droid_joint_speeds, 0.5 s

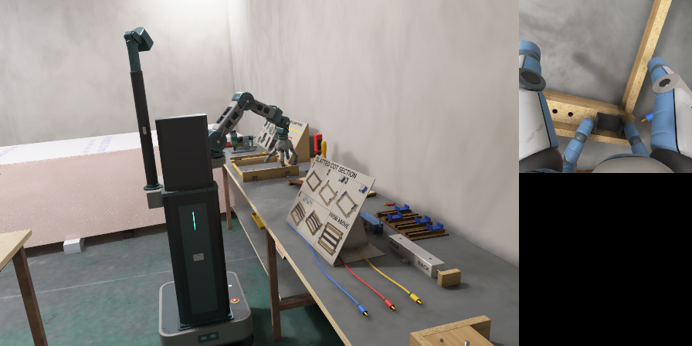R joints 73 0 38 88 -12 46 55, 289 -596 70, 17 -7 -98, -49 -87 -2, 158, tips 0 -119 142, 93 0 158, 0 58 158, -41 0 155. Torso joints 574. Base. Camera -1829 54 597, 94 -22 -25, -24 -97 -7

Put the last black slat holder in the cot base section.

[0.00, 0.00, 0.00, 0.00, 0.00, 0.00, 0.00, 0.02, 0.000, 0.000, 0.000, 0.000, 0.000, 0.000, 0.000, 0.000, 0.000, 0.016, 0.000, 0.005, 0.000, 0.000, 0.000, 0.000]
